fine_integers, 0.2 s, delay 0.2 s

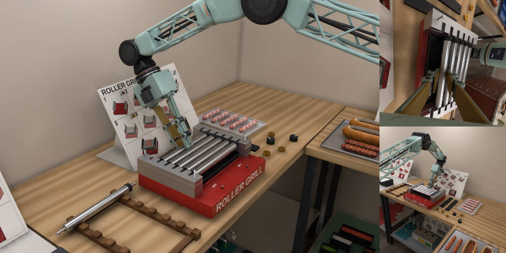R 875 151 108, -59 0 -81, -81 0 59, 25. Base. Camera 195 1043 688, 54 -73 -42, -80 -60 1
87469,15119,10768,18661,-18593,-6005,2508,0,0,0

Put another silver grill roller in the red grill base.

87628,15115,11046,18667,-18577,-6011,3845,-1,0,0
